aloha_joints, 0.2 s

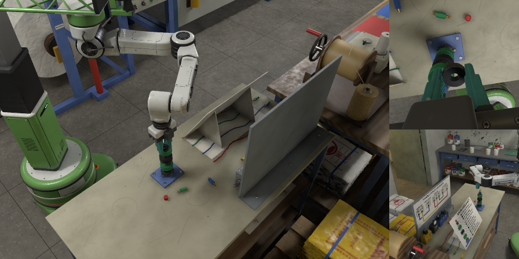R joints -5 91 93 98 -90 -86 -53, 660 -330 253, 1 0 -100, -64 -76 0, 31. Torso joints 494. Base. Camera 853 -1180 1231, -6 70 -72, 100 9 0
[-0.092, 1.581, 1.629, 1.716, -1.565, -1.509, -0.924, 0.33, 0.494, 0.000, 0.000, 0.000]

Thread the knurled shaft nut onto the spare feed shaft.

[-0.176, 1.635, 1.554, 1.805, -1.637, -1.573, -0.929, 0.01, 0.494, 0.000, 0.000, 0.000]
